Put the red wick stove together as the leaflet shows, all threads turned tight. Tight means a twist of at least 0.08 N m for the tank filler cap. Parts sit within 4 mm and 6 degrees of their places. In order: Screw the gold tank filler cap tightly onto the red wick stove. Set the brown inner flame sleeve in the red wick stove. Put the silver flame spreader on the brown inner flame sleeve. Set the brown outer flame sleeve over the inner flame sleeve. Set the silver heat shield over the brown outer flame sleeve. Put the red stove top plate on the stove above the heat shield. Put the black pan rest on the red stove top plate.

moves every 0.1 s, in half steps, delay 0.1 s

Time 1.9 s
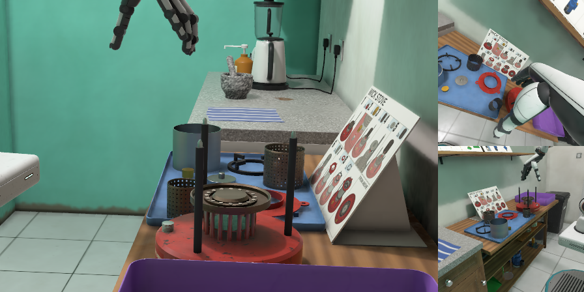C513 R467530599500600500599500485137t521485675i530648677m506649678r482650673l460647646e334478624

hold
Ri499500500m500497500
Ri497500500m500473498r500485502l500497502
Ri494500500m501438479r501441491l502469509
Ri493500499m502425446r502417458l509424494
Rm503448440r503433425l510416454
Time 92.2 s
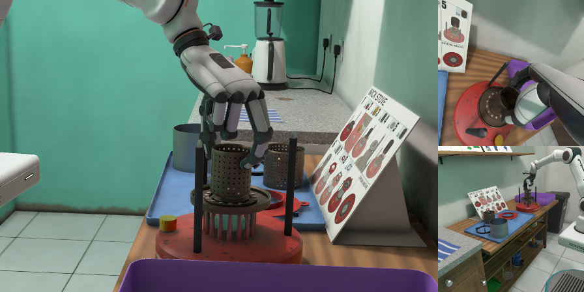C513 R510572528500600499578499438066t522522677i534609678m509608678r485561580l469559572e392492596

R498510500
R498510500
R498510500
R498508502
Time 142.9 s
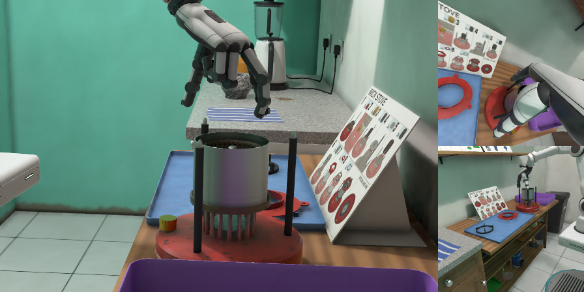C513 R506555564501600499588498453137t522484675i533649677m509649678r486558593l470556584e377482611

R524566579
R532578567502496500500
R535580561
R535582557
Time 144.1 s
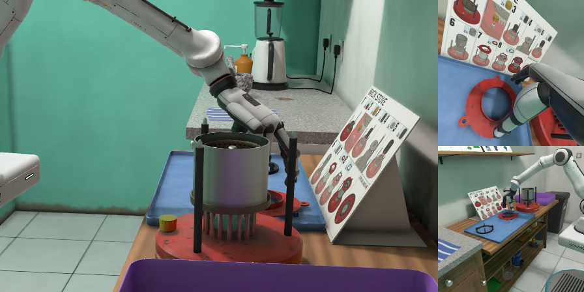C513 R526602602500600499591500457137t522484675i533649677m509649678r486557594l470555585e401493617

R498510500
R498502498
hold
hold
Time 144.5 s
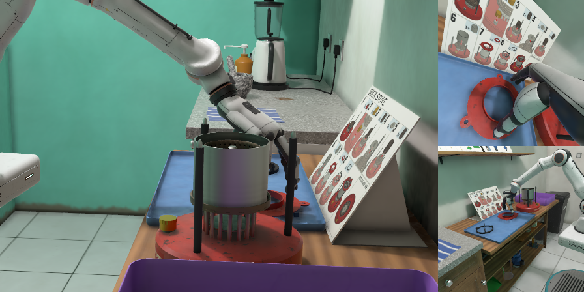C513 R527605603500600500591499458137t522484675i533649677m509649678r486557594l470555585e402494617

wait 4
R500500498
hold
hold
hold
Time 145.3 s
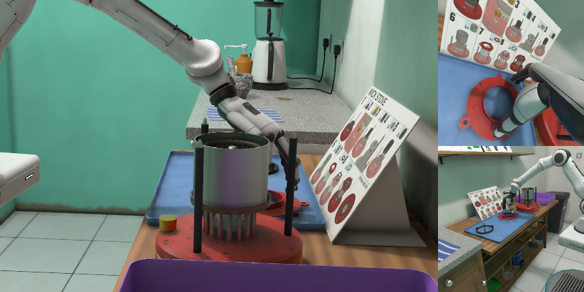C513 R527605602500600500591499457137t522484675i533649677m509649678r486557594l470555585e402494617

hold
Ri499500500m499490500
Ri495500500m498458493
Ri491500500m498426464
Ri491499499m500431442
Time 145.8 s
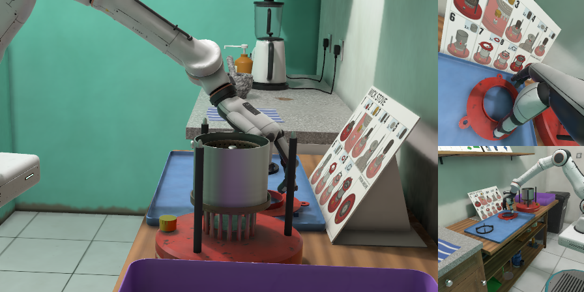C513 R527605602501600500591499457128t522484675i530649677m507617674r486557594l470555585e402494617

Ri494499500m502462441
hold
hold
Rm500500496
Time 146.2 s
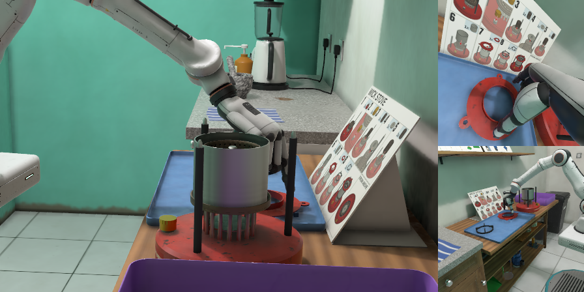C513 R527605602501600500590499457099t522484675i522646677m509562608r486557594l470555585e402494617

R498500500t500503501i500498501
R501508506i500497501
R502520510t500508502i500491502m500500497r500500498l500501498
R502530510t499500500i499499500m500500499r499500500l500501500
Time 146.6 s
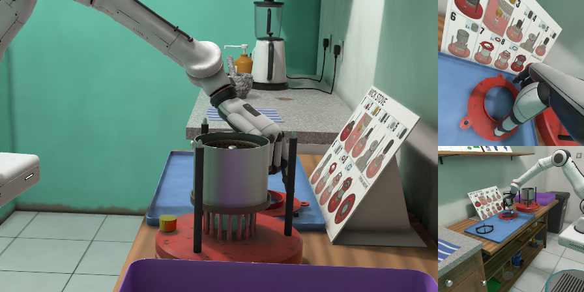C513 R527607603501600500591499457095t522487676i522644678m509562605r486557593l470555585e402495617

R501534506t499500500i499503499m500500501l500500501
R500528502r500500501
R498518500
R498510498
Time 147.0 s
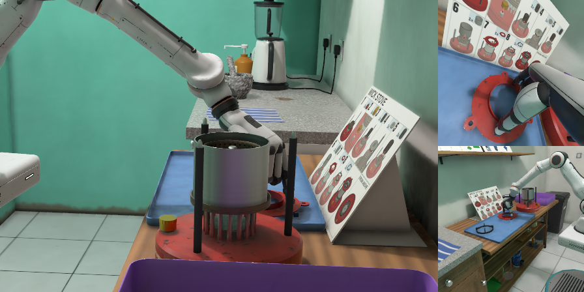C513 R528613604500600500591500457094t521488676i521645677m509562606r486557593l470555585e406497618

R498506498
hold
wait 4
Rt500505500i500492501
Rt500511500i500486501
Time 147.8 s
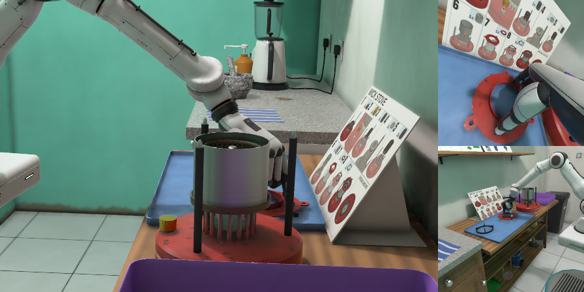C513 R528615604500600500591500458094t521488676i521644677m509562606r486557594l470555585e406498618

Rt500512500i500487500
Rt500504500i500498500
Rt500509502i501492502m500500498r500500498l501500498
Rt500520503i501481503m500499495r500500496l501500496
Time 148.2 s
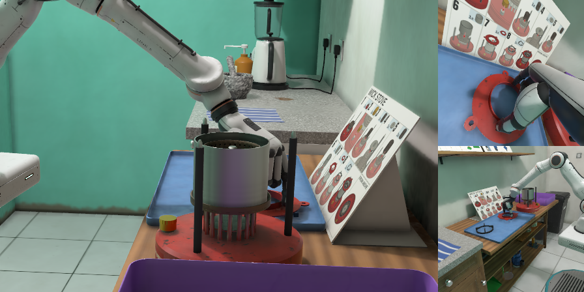C513 R528615604501600500590499457081t521496676i521635678m509562606r486557593l470555585e406498618

Rt501528502i502472502r500500496
Rt501528502m500500495r500500496l501501496
Rt501528501i501473501m500500495r500500496l501501496
Rm500500496r500501496
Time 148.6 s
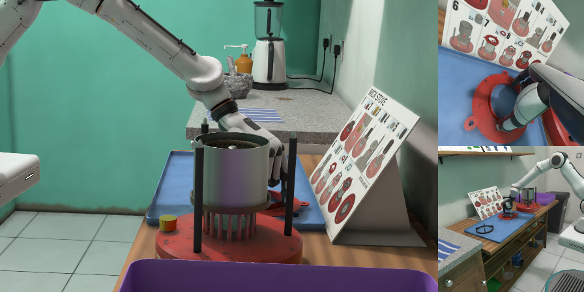C513 R528614604501600500590499457078t521498677i521633679m509561599r486557588l470556580e406497618

Rm500500496r500501496l500501497
Rm500500496r499501496l500501497
Rm501500496r499501496l500501497
Rm501501496r499501497l500501497
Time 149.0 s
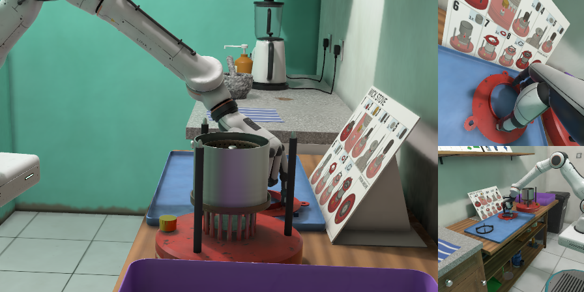C513 R528614604501600500591499458078t521498677i521633679m509561594r486558583l470558575e406497618

R498498498
R498484498m500502498r500502498l500501498
R498458498
R500426498
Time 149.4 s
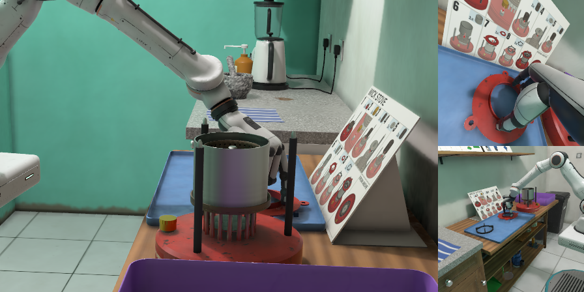C513 R528613604500600500591499457079t521498677i521633679m510563590r486559580l469559573e406497618

R497402494
R496390487
R494390479
R492392467m500500499r499501499
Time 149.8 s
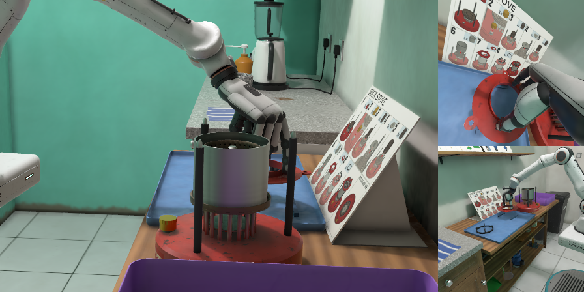C513 R527592602501600499590499457079t521498677i521633679m510564590r486560580l469559572e399492618

R490396457
R489400447
R485406440
R484408434
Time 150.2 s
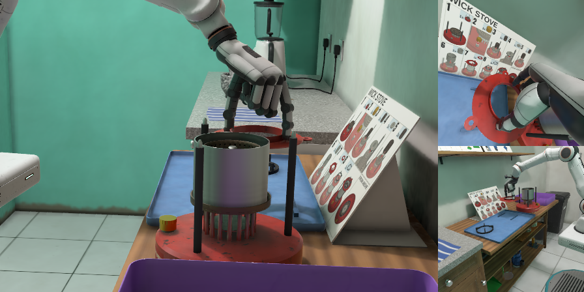C513 R525571593501600499590499457079t521498677i521633679m510564589r485561579l469559572e392488616

R483412430
R485416428
R484420424
R481430416
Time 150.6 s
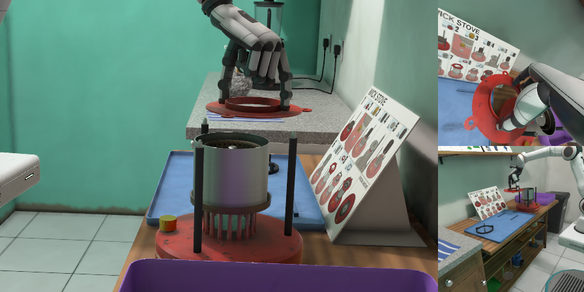C513 R522553577501600500590499457079t521498677i521633679m510564589r485561579l469559572e388486612

R478448409
R478468398
R477488394
R477504396
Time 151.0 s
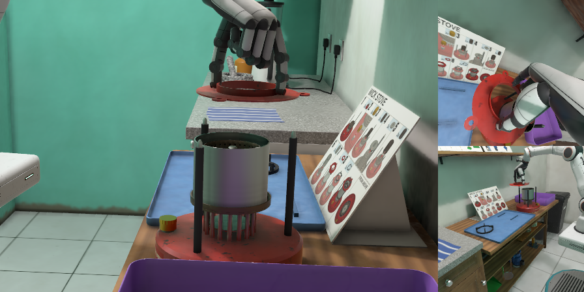C513 R517543556501600500590499457079t521498677i521633679m510564589r485561579l469559572e388487606

R478516400
R480520408
R481520416
R485518440
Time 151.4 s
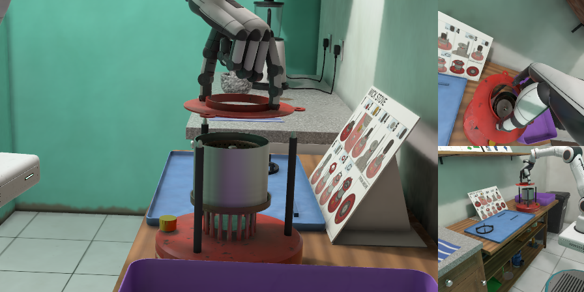C513 R513548535500600500591500457079t521498677i521633679m510564589r485561579l469559572e390490597

R490524465
R493520485
R497512494
R498504498
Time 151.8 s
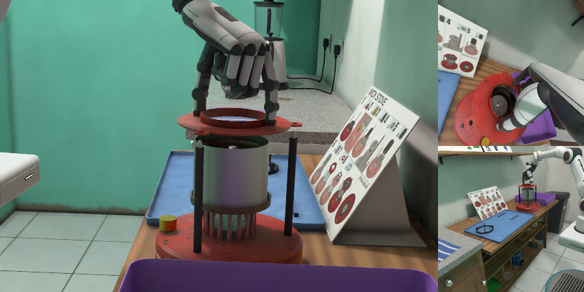C513 R511553528500600500590500457079t521498677i521633679m510564589r485561579l469559572e391492593

hold
hold
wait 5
R496496503
hold
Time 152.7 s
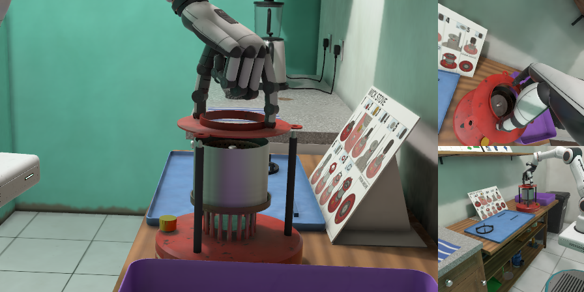C513 R511553528500600499590499457079t521498677i521633679m510564589r485561579l469559572e391492593

R498496502
hold
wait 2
R496500501500502500500
R496504501
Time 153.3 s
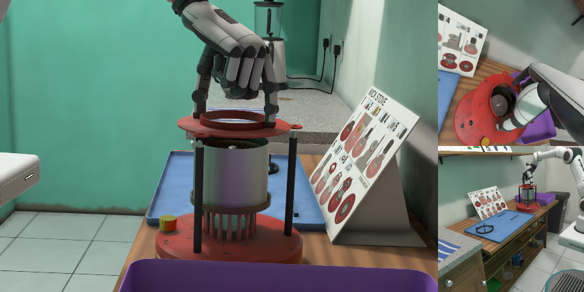C513 R511553528500600499590499457079t521498677i521633679m510564589r485561579l469559572e391492594

R496506503
R496506503
R498506500
R498508500
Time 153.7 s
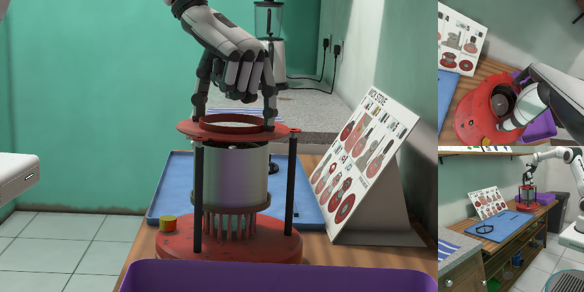C513 R510555528500600499590499456079t521498677i521633679m510564589r485561579l469559572e391492594

R498508500
R498508502
R498508502
R498508502
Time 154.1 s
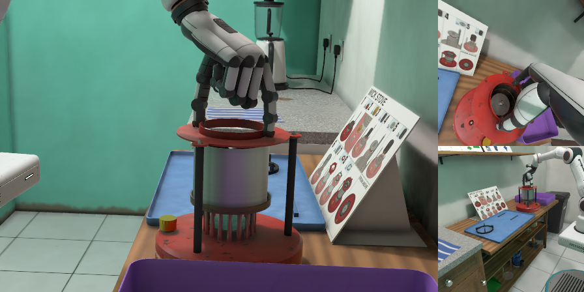C513 R511557528500600499590499456079t521498677i521633679m510564589r485561579l469559572e391492594

R496506501
R498496500500500500500
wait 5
R496498503t500521501i501480501
R496496503t500507501i500493501
Rt500499500i500501500
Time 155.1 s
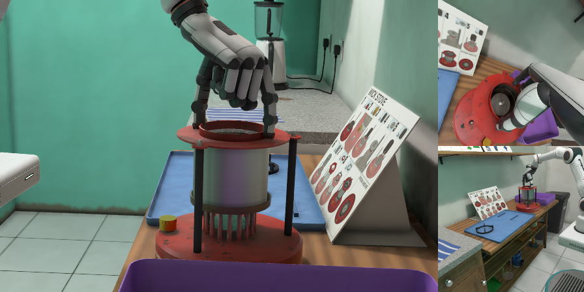C513 R511558528501600499590499456079t521498677i521633679m510564589r485561579l469559572e390492594

Rt500499500i500501500
R498496500t500499500i500501500
R498494500t500498500i500502500
R498486500t500496500i500505500m500499503r500499502l500499502
R498476500t500495500i500506500m500499508r501496504
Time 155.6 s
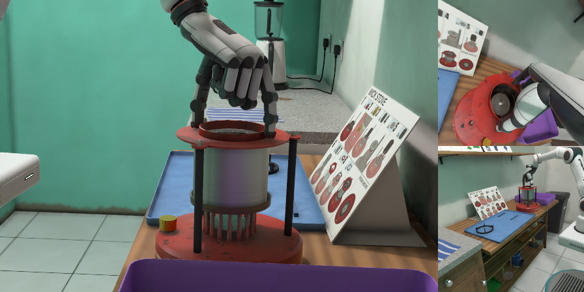C513 R511557528501600499590499456084t521495677i521636678m510564589r485561579l469559572e390492594

R498470500m500497510r500498508l501497507
R498470500i501502500m499499510r500499506l501499505
R498474500m499500508r500500504l502497505
R498484502r500500503l501498504
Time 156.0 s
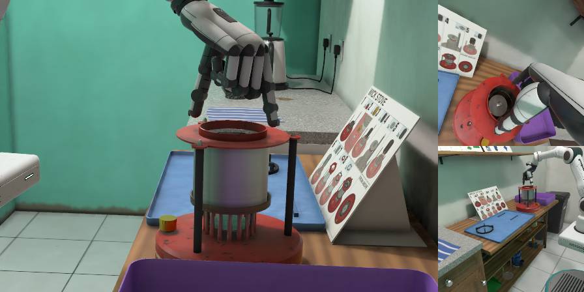C513 R511552528501600499590499456090t521490677i521641678m509561600r486558587l469556578e390492594

R498492502m500501503r500500503l501499504
Rr500500503
Rm500500501r500500503l501501502
Rr500500503l500501502
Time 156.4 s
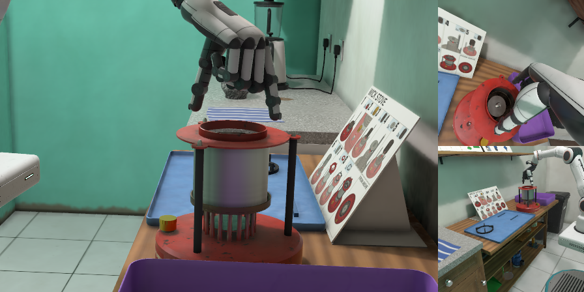C513 R511550528501600499590499456092t521490677i521643678m509562605r486557591l470555583e391492594

R498494502t500502500i500497500
R499474508t500507500i500491500l500500501
R500458522500502500500t500511500i500488500
R506468554500504500500t500510500i500489500
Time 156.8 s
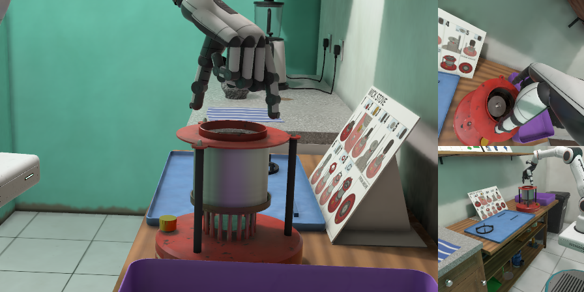C513 R511548528501600499590499456086t521493677i522638678m509562606r486557594l469556585e391492594

R511494585500504500500t500510500i500488500
R514514601500504502500t500510500i500488500
R514518603500506502500t500510500i500489500
R514520603500506500500t500509500i500488500
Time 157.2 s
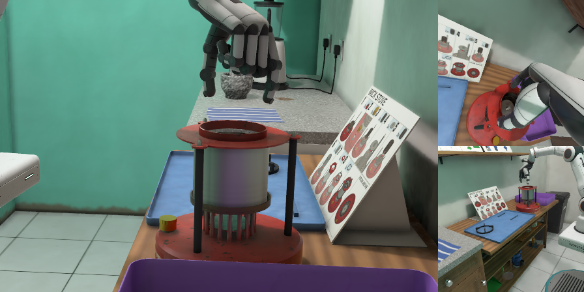C513 R513546544501600500589499454063t521507677i522621678m509562606r486557594l470555585e388488601

R515520605500506500500t500509500i500488500
R515520605500506500500t500509500i500490500
R514522603500506500500t500509500
R514524603500506500500t500510500
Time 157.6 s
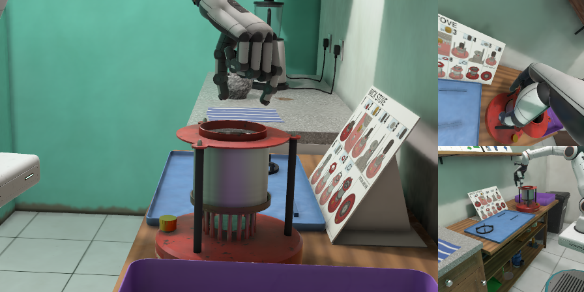C513 R517550567501600499586499449044t521519677i522607678m509562605r486557594l470555585e386486609

R516524601500504502500t500505499i500492499m500500499r500500499l501500499
R516528601502504502500t500500499i499499500m500500501r500499500l501500500
R513530597502506500500t500502500i500499500m500500501
R511532598502506500500t500502500i500503500m500500501r500500501
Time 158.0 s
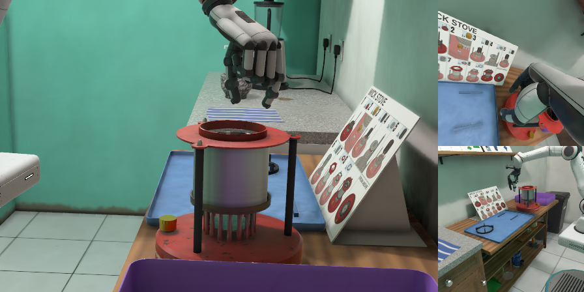C513 R522556589500600499584499445034t521527676i522601678m509562605r486557593l470555584e388486616

R513534597500506500500
R516540599500506500500
R515540595500504500500
R513540593502504502500
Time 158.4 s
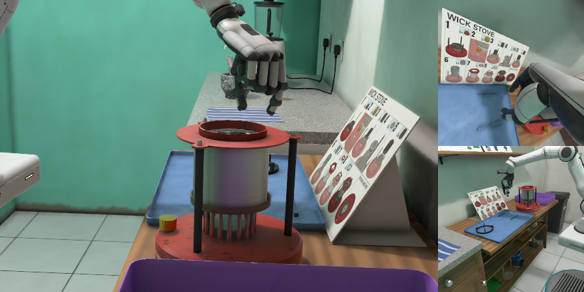C513 R526564611501600499581499441033t521529676i522604678m509561606r486557594l470555585e392488622

R513542595502506500500
R513546593502506500500
R512548591500504500500
R514548589500504500500
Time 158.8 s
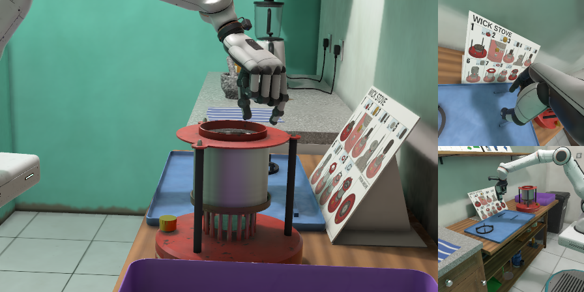C513 R529574632500600500578500438033t521529676i522604678m509561606r486557594l470555585e399493630

R513550593502506500500
R512548591502506500500
R514546589502506500500
R514546587502506498500
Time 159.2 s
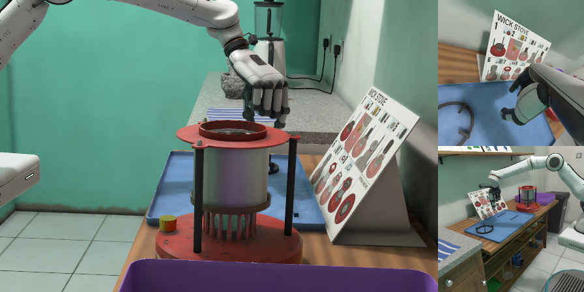C513 R533585652500600500575500434033t521529676i522604678m509561606r486557594l470555585e407501639

R511548585500504498500
R509542576500504500500
R509538559
R504536536502502500500
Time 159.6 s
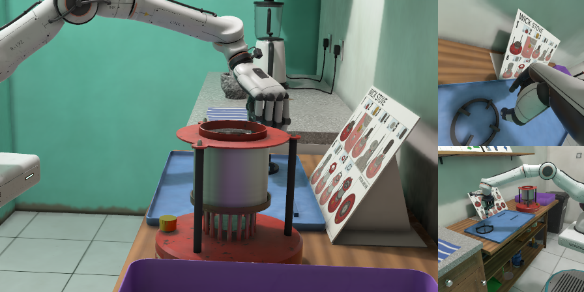C513 R536596670500600499573500431033t521529676i522604678m509561606r486557594l470555585e415513649

R500532514
R498518502
R498508500
R498502500
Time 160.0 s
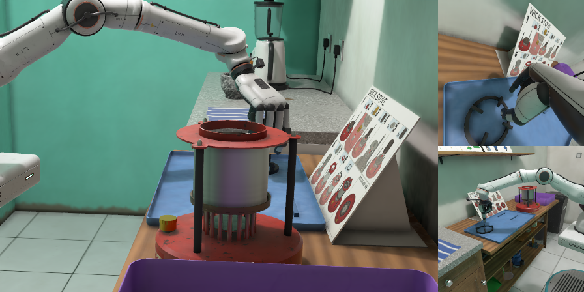C513 R537603676500600500572500430033t521529676i522604678m509561606r486557594l470555585e417518652

hold
R498498498
hold
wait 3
R497498496
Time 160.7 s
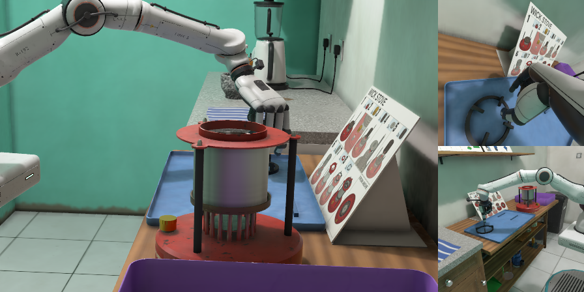C513 R537603676500600500572500431033t521529676i522604678m509561606r486557594l470555585e417518652

hold
hold
hold
R502512502
R507526505
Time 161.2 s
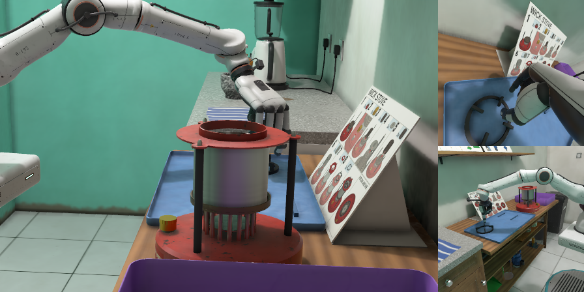C513 R537603676500600500572500431033t521529676i522604678m509561606r486557594l470555585e417518652

R505538505
R502536502500500498500
R500530500
R498522498
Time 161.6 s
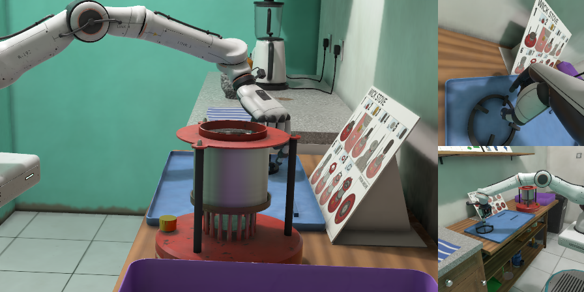C513 R538611677500600500572500431033t521529676i522604678m509561606r486557594l470555585e419522653

R498512498
R498504498
hold
R498498498
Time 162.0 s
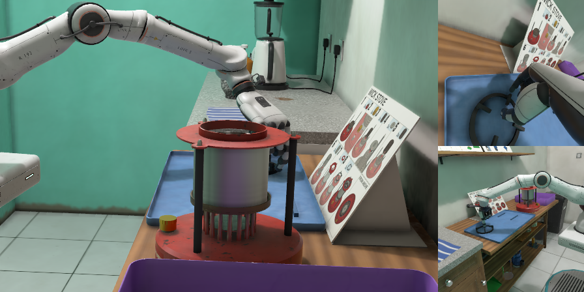C513 R539615677500600500572500431033t521529676i522604678m509561606r486557594l470555585e420523654

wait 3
Rt500505500i499495500
R498498498t500511500i499490500
Rt500511500i500489500
Rt500510500i501489500
